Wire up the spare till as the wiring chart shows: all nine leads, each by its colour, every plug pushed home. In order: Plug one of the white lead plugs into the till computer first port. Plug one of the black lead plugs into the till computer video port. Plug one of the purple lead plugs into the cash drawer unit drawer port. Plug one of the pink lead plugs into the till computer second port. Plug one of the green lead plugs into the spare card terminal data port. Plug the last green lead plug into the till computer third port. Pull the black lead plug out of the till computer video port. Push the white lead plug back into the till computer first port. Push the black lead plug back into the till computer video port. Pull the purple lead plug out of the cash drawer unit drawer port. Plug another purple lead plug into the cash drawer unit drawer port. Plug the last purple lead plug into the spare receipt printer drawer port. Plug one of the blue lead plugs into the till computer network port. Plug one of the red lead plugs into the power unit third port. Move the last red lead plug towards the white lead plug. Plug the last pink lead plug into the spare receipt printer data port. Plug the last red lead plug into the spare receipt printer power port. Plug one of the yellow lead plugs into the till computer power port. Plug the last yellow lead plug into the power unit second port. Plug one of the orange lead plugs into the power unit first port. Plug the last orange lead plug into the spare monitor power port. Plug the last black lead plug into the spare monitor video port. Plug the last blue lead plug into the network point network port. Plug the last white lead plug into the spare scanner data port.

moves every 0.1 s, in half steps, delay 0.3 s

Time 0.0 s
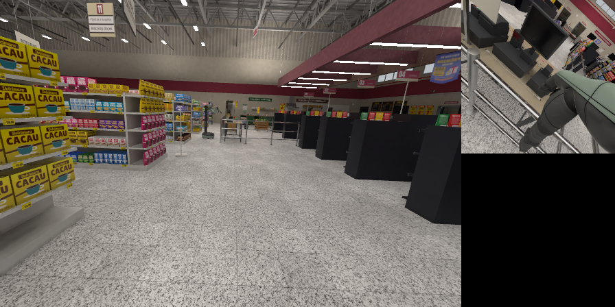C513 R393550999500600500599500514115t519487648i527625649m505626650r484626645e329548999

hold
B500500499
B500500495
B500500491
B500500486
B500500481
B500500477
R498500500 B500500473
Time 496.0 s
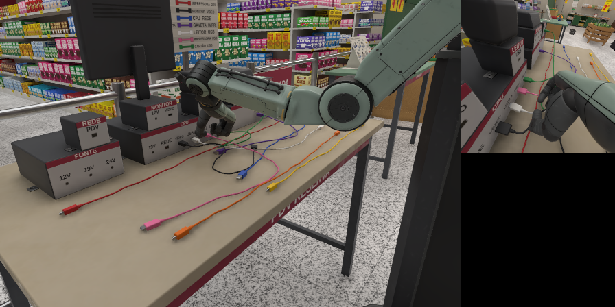C522 R479578482464589529572507569009t522537628i524577631m508552589r487549580e556535402

hold
R486510511
R473520522
R473526522
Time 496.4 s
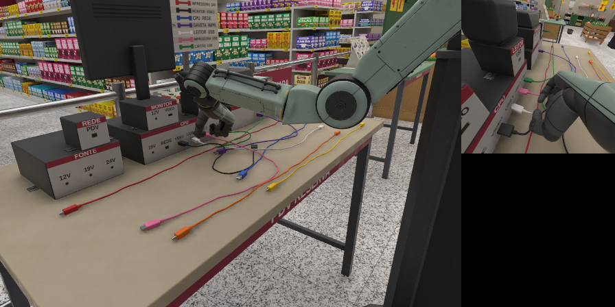C522 R478578483464588530573507568009t522537628i524577631m508552589r487549580e555535402

R481530516
R491526509501500502500
R495520504
hold
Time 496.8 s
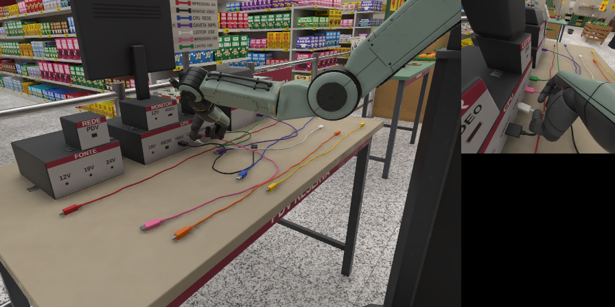C522 R474582486464589529573507568009t522537628i524577631m508552589r487549580e550530405

R500502500
hold
Rt500499500
hold
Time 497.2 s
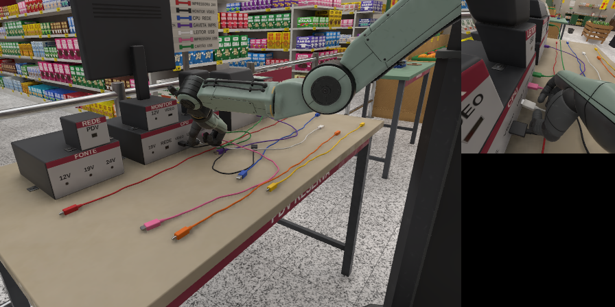C522 R472587488464588530573507568009t522537628i524577631m508552589r487549580e549528406

Rt500501500i500497499
R499500498t500504500i500495500
Ri500495500
Ri500495500
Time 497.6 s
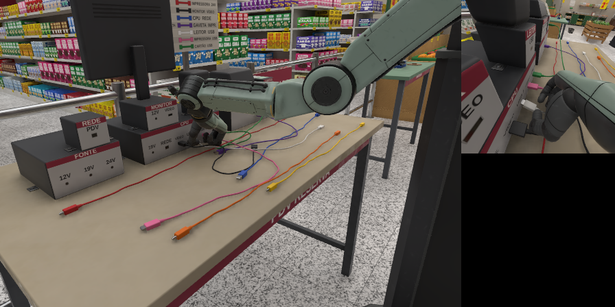C522 R472587488463588530573507568009t522537628i524577631m508552589r487549580e549528406

Ri501495500
R500500500t500501500i501495500
Rt500503500i501495500
Rt500504500i500495500
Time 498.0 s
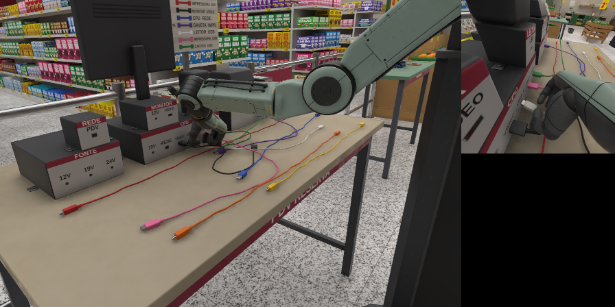C522 R472587488464588530573507568003t522540628i524572631m508552589r487549580e549528406

Rt500504500i500495499
Rt500504500i500495499
Rt500504500i501495499
Rt500504500
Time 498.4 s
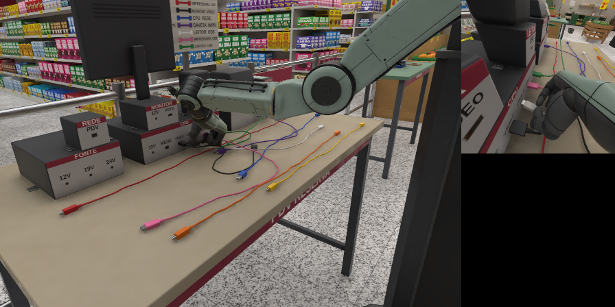C522 R472587488464588530573507568000t522543629i525566631m508552589r487549580e549528406

Rt500505500
hold
R501498497t500506499
hold
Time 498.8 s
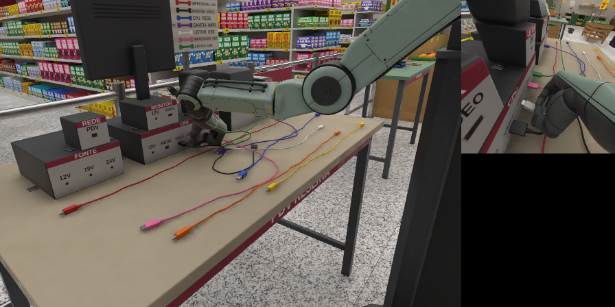C522 R472587488464588530573507568000t522546629i525562631m508552589r487549580e549528406

Rt501506499
Rt502506496i501494496r500500499
Rt503514491i503486491m500500497r500500497
Rt504521485i504480485m500500496r500500496
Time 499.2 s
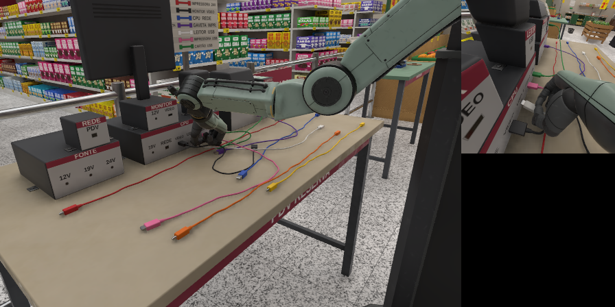C522 R472587487463588530573507568000t521548630i525563632m508552589r487549580e549529406

R497500504499500498500t504522485i505479484
R496500506i505480485m500500496r500500497
R495498507m500500496r500500497
R495500507m500500496r500500497
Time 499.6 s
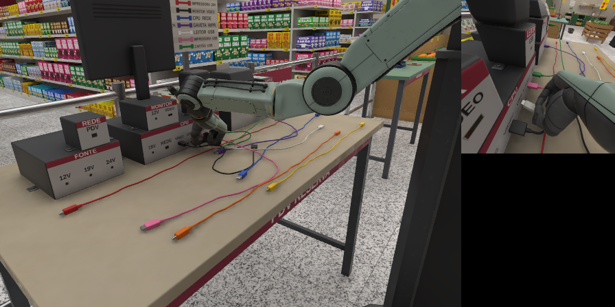C522 R472587487464588530573507568000t522549629i525562631m508552587r487549577e549529406

R494498505m500500496r500501497
R495498504m500500496r500501497
R495496504m500500496r500501497
R494498505t502508495i502494496m500501497r500501497
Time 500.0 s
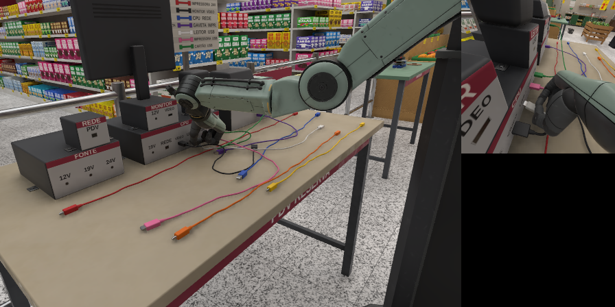C522 R471587489464589529573507568000t521550629i525562631m508552582r487549573e547526407

Rt502506496i502496497m500501497r500501497
Ri501496497m500501497r500501497
Rt501507495i500495496m500501497r500501497
Rt501503497i500497498m500501497r500501497
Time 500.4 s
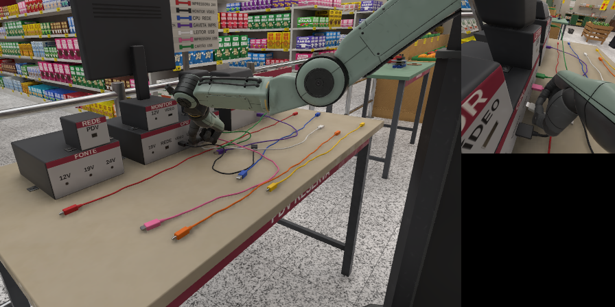C522 R470587490464589529573507568000t521550629i526562631m508553577r486550570e545524408

R502496499t500500498i500500499m500501497
R512482488t500496499i500505500m500499501r500499501
R523466473502500499500t500488502i499512501m500498510r500499507
R529460464t500483501i499518501m500498515r500497514
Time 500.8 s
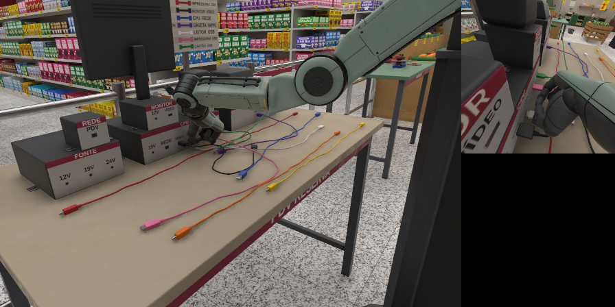C522 R470587490464589529573507568000t522549628i526563630m508554574r486552566e545524408

R531454454504498498500t500485501i497514501m500499509
R527454442505498497500t500492499m500501508r500499508
R503468438507498496500t500498500m500500504
R478488446507498496500i499500500m500500504r500500501
